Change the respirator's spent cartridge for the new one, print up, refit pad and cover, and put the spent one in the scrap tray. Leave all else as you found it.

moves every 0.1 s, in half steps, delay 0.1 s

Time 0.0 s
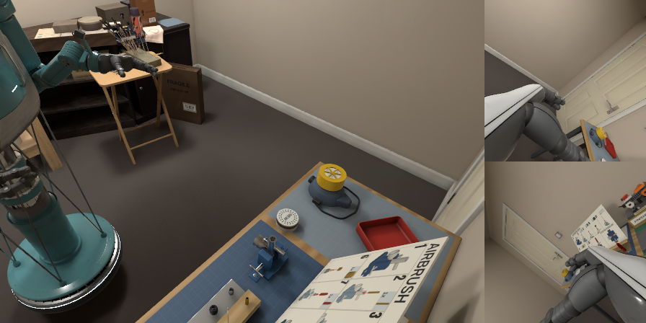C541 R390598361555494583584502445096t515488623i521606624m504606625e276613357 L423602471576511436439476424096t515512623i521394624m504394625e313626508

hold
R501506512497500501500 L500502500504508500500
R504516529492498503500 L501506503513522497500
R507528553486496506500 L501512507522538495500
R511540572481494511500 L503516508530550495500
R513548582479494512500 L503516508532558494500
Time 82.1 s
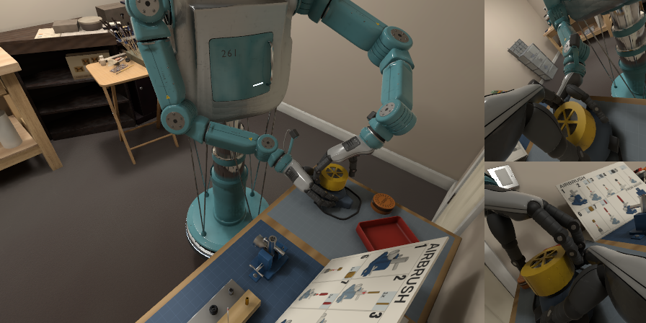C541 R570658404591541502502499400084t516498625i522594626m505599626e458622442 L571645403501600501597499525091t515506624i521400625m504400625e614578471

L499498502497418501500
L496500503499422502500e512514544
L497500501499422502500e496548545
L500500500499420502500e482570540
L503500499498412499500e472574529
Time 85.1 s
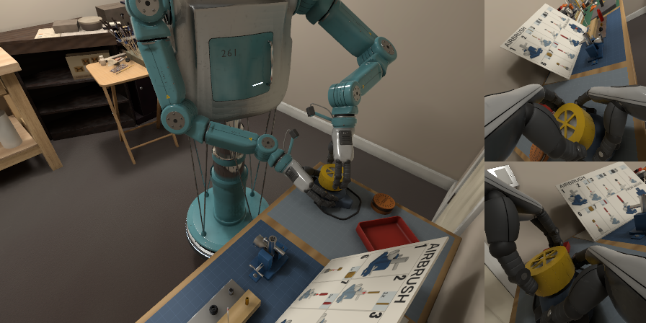C541 R570658404591541502502499400084t516498625i522595626m505599626e458622442 L571645404501600501517499599069t515495625i521411626m504411625e616587487

L503502499501588503500
L503502499501582503500
L503502499500582500500
L501502498500582500500
L501502498502590501500t501470496m500509499
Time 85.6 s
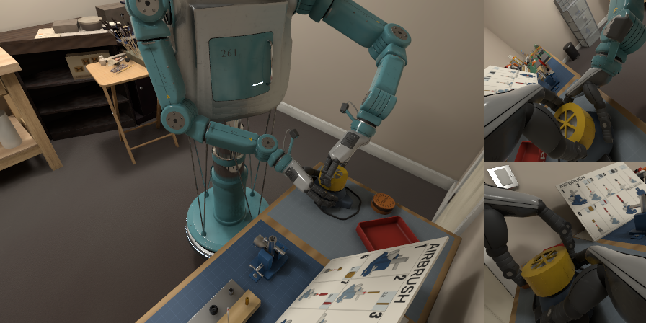C541 R570658404591541502502499400084t516498625i522595626m506599626e458622442 L571645404501600500577499564069t516495625i521410626m504411625e618580482

L499502497502602501500
L499502497500608500500t501471497i500519499m500508500
L498502499500610500500e441494408
L498502499502612501500t500472497i500517499
L498502499503612499500e421480407
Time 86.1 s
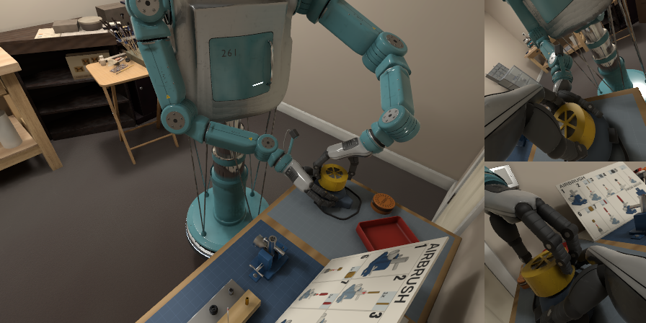C541 R570658404591541502502499400084t516498625i522595626m506599626e458622442 L571645404500600500594500465069t516495625i522410626m504411625e603580458

L498500499503584499500t500473497m500507499
L497500501501540498500t499474497i499516499
Lt499475498
hold
Lt499477498i499514500m500506500
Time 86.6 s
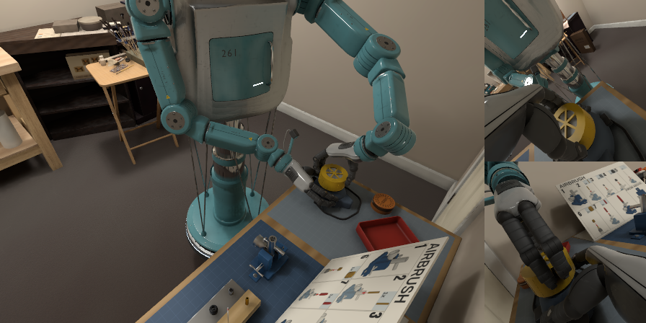C541 R570658404591541502502499400084t516498625i522594626m506599626e457622442 L571645404500600500574500433069t516495625i521411626m504411625e596577450

L498500499502500501500t500489500i500507500m500503500
L498500499502498501500t500499500i500499500m500499500
Lt500501500i500499500
L500500500500498500500t500501500i500498500m500498500
L500500500500498500500t500502500i500498500m500498500
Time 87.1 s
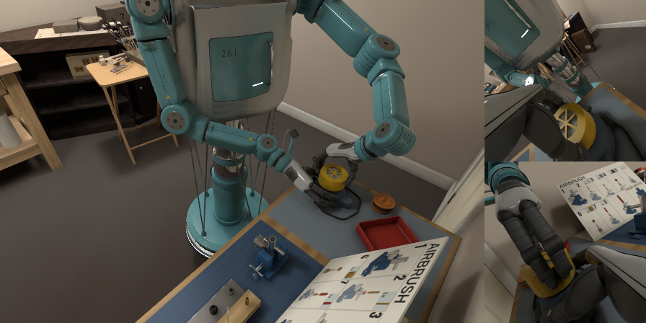C541 R570658404591541502502500400084t516498625i522594626m506599626e457622442 L571645403500600500575500434073t517497624i522409625m504410625e595578450

L500502500500496500500t500503500i500497500m500496500
L500502500501468498500t499508500i500494500m500494500
L502502501501428498500t499506500i499496500e553506551
L504500502500400500500t499503500
Rt498531500m499487500 L502500501499392502500
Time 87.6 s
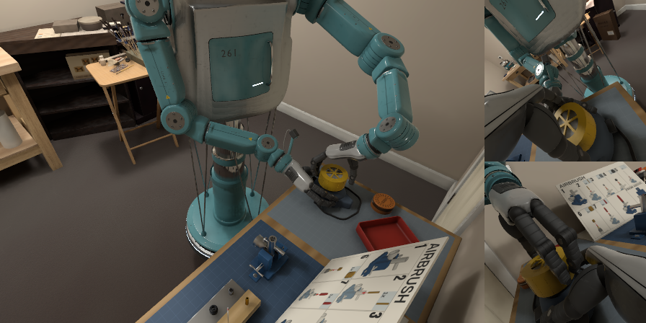C541 R570658404591541502502500400084t516498625i522594626m506599626e458622442 L571645403501600500593499464087t516505624i521403625m504403625e601578455

L500500500499392502500e565500590
L502500501500392500500
L502500501500400500500
L500500500497410501500
L497500501499418502500e517504546
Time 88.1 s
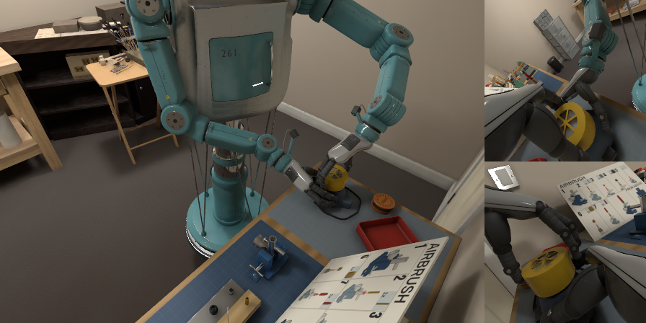C541 R570658404591541502502499400084t516498625i522594626m505599626e457622442 L571645404501600501583498556086t515504624i521403625m504403625e616578477

L497500501499418502500e502534546
L500500500500416500500e485562544
L501500498500412500500e469578536
L504500497498402499500
L504500497498394499500
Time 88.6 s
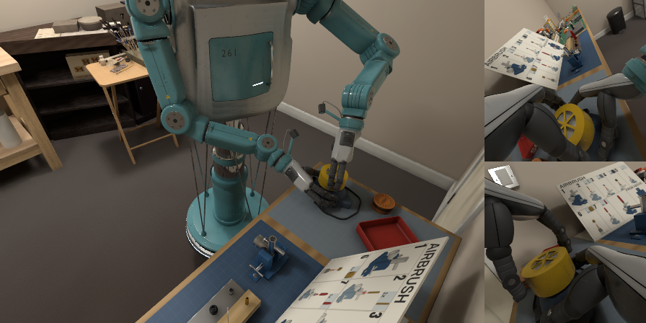C541 R570658404591541502502499400084t516498625i522594626m505599626e458622442 L571645404500600501509499600086t515504624i521403625m504403625e613592489

L502500496499390497500
L501502498501390498500
L500500500501390498500
L500500500501402498500
L499502502501444498500
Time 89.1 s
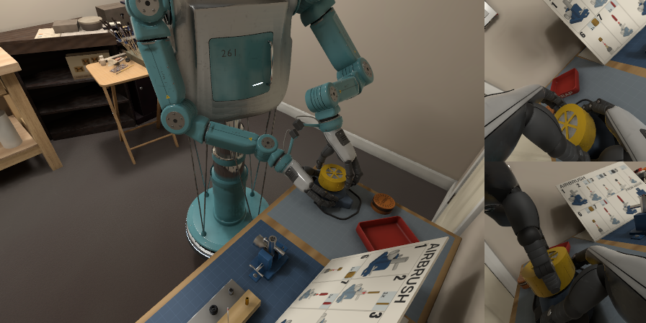C541 R570658404591541502502499400084t516498625i522594626m505599626e458622442 L571645403499600500427499569086t515504624i521403625m504403625e598605481

L499502502502482496500
hold
hold
Lt500496500i500504500m500504500
Lt500491500i500509500m500510500
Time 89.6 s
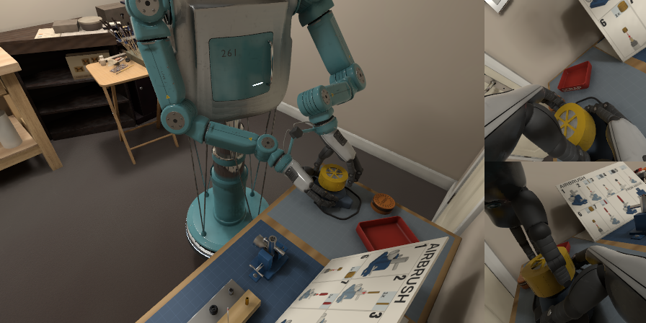C541 R570658404591541502502499400084t516498625i522594626m505599626e458622442 L571645404501600500417500556086t515504624i521403625m504403625e592608477

Lt500488500i500511500m500512500
Lt500495500i500501500m500501500
Lt500493501i500504501m500501500
Lt500481500i500512500m501504499
Lt501470498i500520500m501510499
hold
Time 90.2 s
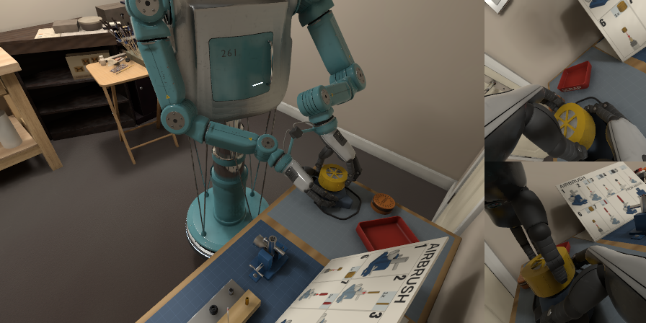C541 R570658404591541502502499400084t516498625i522594626m505599626e458622442 L571645404501600500417500556070t515495625i521410626m504410625e592608477

L501502498499512502500t501470496i499521498m500512499e516492504
L501502498499548502500
L502502501500580500500t502470496
L502502501502594501500i499520499
L500502500502596501500e569446541
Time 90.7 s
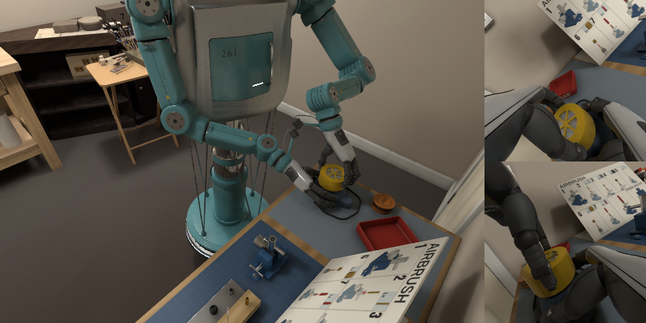C541 R570658404591541502502499400084t516498625i522594626m505599626e457623442 L571645404501600500447500585069t515495625i521411625m504411625e600605482

L500502500499596502500
L500502500501596503500
L500502500501594503500
L500502500501592503500
L500502500502588501500e520450474
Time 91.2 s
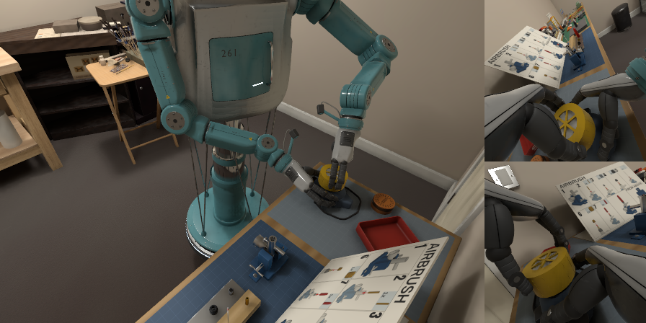C541 R570658404591541502502499400084t516498625i522594626m505599626e457622442 L571645404500600500540500592069t515495625i521411625m503411625e616588488

L501502498500586500500
L501502498500586500500
L500502500502590501500
L500502500502594501500
L500502500502596501500
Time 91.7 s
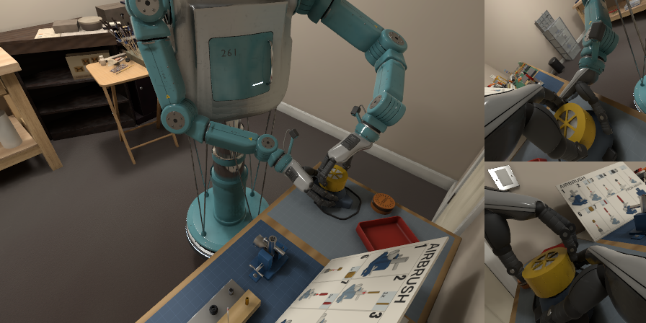C541 R570658404591541502502499400084t516498625i522594626m505599626e458622442 L571645404500600500591500542069t516495625i521411625m504411625e615583479

L498500499502584501500
L498500499501564498500
L498500499501552498500
L499500502503548499500
L499500502502542501500
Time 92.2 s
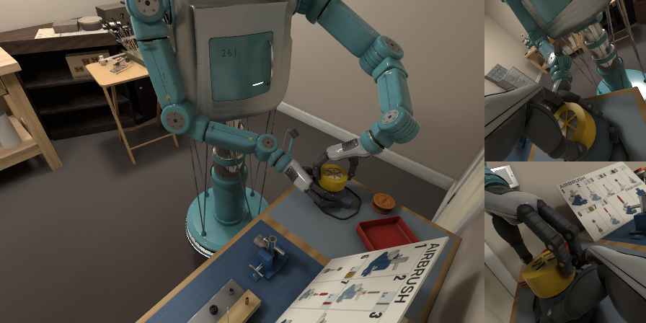C541 R570658404591541502502499400084t516498625i522594626m505599626e458622442 L571645404500600500598500480069t518495625i521411625m503412625e606583464

L497500501500536500500t498469496m501510499
L499500502501532498500
L500500500501530498500
L500500500500528500500t496469496e484486474
L499500502500528500500
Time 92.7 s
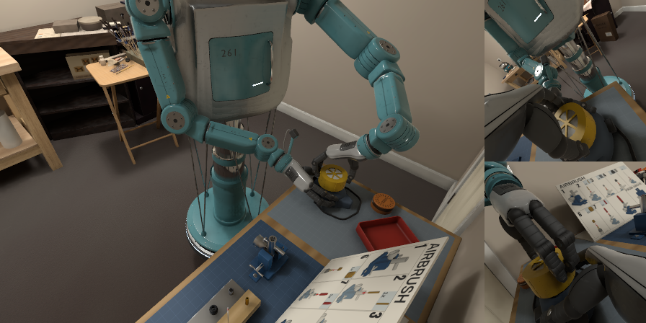C541 R570658404591541501502499400084t517498625i522594626m505599626e458622442 L571645403500600500587500451069t521495625i520411625m503412625e599582456

L499500502500526500500t491469496m502509499
R500500500500500500500 L500500500500492500500
Rt496531499m501488499 Lt487469496i502520499
hold
L499500497500504500500
